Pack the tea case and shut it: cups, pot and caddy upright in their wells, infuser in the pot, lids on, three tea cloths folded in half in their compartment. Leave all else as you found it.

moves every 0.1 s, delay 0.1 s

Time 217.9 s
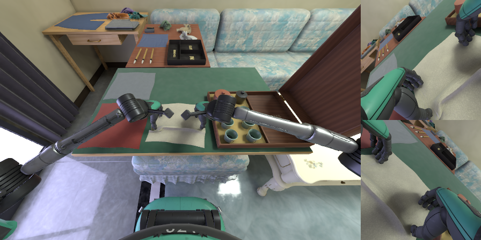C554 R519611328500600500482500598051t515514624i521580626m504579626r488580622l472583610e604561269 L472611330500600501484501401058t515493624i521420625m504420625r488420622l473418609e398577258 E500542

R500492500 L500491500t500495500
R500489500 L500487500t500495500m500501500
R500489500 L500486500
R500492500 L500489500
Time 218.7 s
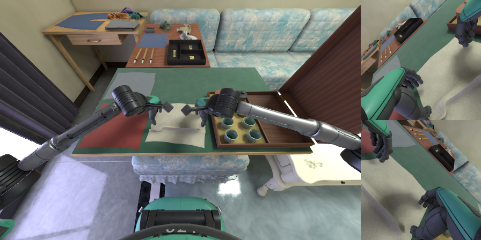C554 R519606328500600500482500598057t515511624i521583626m504583626r488584622l472586610e604559270 L472604330500600501484501401059t515490624i521416625m504416626r488416622l472413610e398575259 E500542

Rt500482499i500516499m500518500r500516500l500511495 Lt500518499i500484499m500482500r500484500l500487494
Rt500487498i500512498m500513499r500510500l500509496 Lr500489500
Rr500508500 Lr500494500l499491495
Rl499507497 Li500499500l499495497
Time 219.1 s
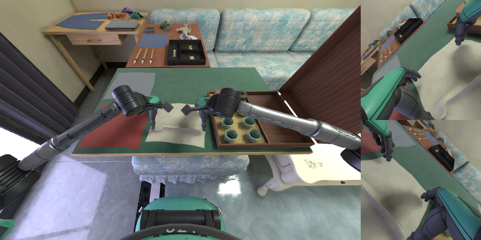C554 R519606328500600500482500598096t515490624i521604625m504604626r488603622l473596606e604559270 L472604330500600501484501401096t515511623i521395624m504395626r488396622l473401605e398575259 E500542

Rm500501500l499507497
hold
hold
hold
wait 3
